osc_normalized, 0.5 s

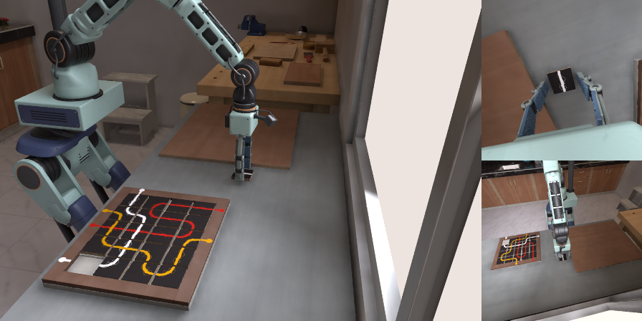R 578 -80 27, 0 0 -100, -6 -100 0, 70. Base. Camera 761 -1087 573, -17 88 -45, 98 19 2

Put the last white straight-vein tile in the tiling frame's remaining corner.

[0.000, 0.000, -0.004, 0.000, 0.000, 0.000, 0.30, 0.000, 0.000, 0.000]
